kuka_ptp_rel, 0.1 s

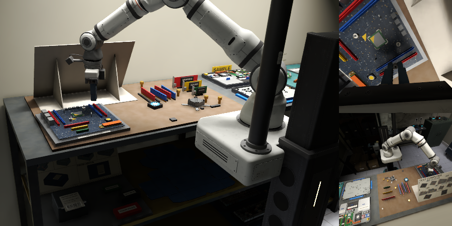R joints -42 49 79 0 53 -22, 534 432 943, 0 0 -100, 90 -43 0, 11. Torso joints 554. Base. Camera -696 832 1430, 78 -48 -39, -50 -86 6

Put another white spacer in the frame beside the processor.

PTP_REL {A1 -1.18, A2 3.15, A3 -6.51, A4 0.00, A5 3.35, A6 1.20}
GRIP(8.4)
